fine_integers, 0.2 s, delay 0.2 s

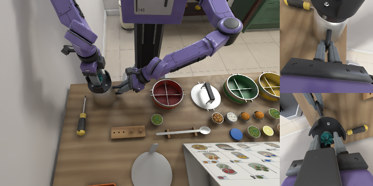R 531 -237 162, 0 0 -100, 100 -6 0, 42. L 522 -151 61, 9 -76 -65, -99 -12 0, 14. Base. Camera 895 -59 674, -50 0 -87, -2 100 1
53063,-23714,16180,-22848,-21543,-40,4182,52198,-15053,6076,18197,-16164,8447,1370,0,0,0

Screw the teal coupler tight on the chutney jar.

53065,-23718,16156,-26974,-16078,-46,182,52216,-15059,6078,18182,-16116,8459,74,0,3,0
